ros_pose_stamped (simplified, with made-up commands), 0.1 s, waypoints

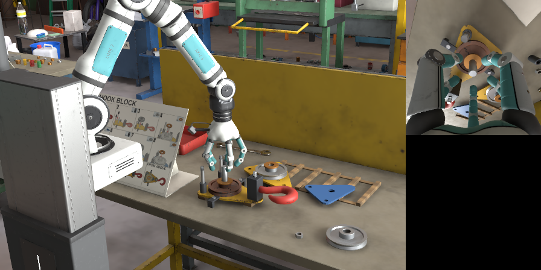R 434 -204 114, 1 0 -100, 95 -31 1, 66, tips 0 -45 146, 37 -12 146, 23 32 146, -23 32 146, -37 -12 146. Base. Camera -907 -1144 833, 74 57 -35, 59 -80 -4
pose: {position: {x: 0.4336, y: -0.2040, z: 0.1141}, orientation: {x: 0.809, y: 0.588, z: 0.003, w: 0.001}}
gripper: {position: 0.0664}
thumb: {thumb_x: 0.0000, thumb_y: -0.0452, thumb_z: 0.1463}
index: {index_x: 0.0371, index_y: -0.0120, index_z: 0.1462}
middle: {middle_x: 0.0231, middle_y: 0.0316, middle_z: 0.1462}
ring: {ring_x: -0.0231, ring_y: 0.0318, ring_z: 0.1461}
little: {little_x: -0.0371, little_y: -0.0122, little_z: 0.1461}
base: {forward: 0.0000, left: 0.0000, turn_left: 0.000}

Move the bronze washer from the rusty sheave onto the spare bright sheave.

pose: {position: {x: 0.4332, y: -0.2041, z: 0.0991}, orientation: {x: 0.817, y: 0.576, z: 0.001, w: 0.002}}
gripper: {position: 0.0688}
thumb: {thumb_x: 0.0000, thumb_y: -0.0444, thumb_z: 0.1463}
index: {index_x: 0.0397, index_y: -0.0132, index_z: 0.1469}
middle: {middle_x: 0.0251, middle_y: 0.0337, middle_z: 0.1469}
ring: {ring_x: -0.0251, ring_y: 0.0339, ring_z: 0.1468}
little: {little_x: -0.0396, little_y: -0.0133, little_z: 0.1468}
base: {forward: 0.0003, left: 0.0006, turn_left: 0.000}
